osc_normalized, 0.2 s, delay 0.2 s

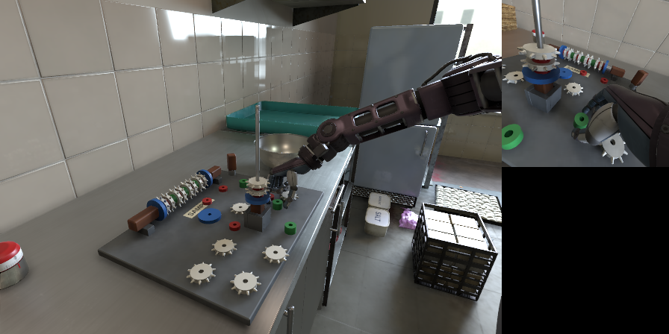R 498 -283 30, -11 44 -89, 97 26 1, 19, tips 13 18 105, 13 61 106, 5 37 62, -8 34 55, -18 33 50. Base. Camera 156 186 372, 62 -68 -40, -74 -67 -1

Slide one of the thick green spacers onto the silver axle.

[0.000, 0.000, 0.000, 0.000, 0.000, 0.000, 0.78, 0.001, 0.013, 0.000, 0.000, 0.000, 0.000, 0.000, 0.000, 0.000, 0.000, 0.000, 0.000, 0.000, 0.000, 0.000, 0.000, 0.000, 0.000]
